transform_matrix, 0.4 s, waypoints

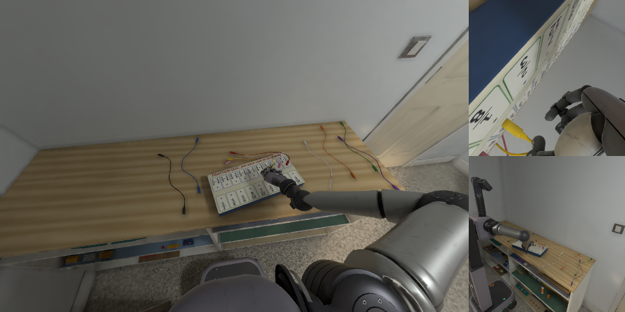R 477 -229 88, 88 -30 -37, 32 95 0, 14, tips 13 21 90, 14 58 92, 6 37 58, -9 35 51. Base. Head -8 52. Camera 125 -13 675, 61 -8 -79, -14 -99 0
matrix: -0.355 0.319 0.879 0.477 0.117 0.948 -0.297 -0.229 -0.928 -0.002 -0.374 0.088; gripper: 0.014; thumb: 0.013 0.021 0.090; index: 0.014 0.058 0.092; middle: 0.006 0.037 0.058; ring: -0.009 0.035 0.051
base: 0.000 0.000 0.000
head: -0.140 0.909

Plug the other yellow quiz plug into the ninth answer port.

matrix: -0.555 0.569 0.606 0.479 0.391 0.822 -0.414 -0.207 -0.734 0.007 -0.679 0.161; thumb: 0.014 0.021 0.090; middle: 0.006 0.037 0.062; ring: -0.009 0.034 0.055
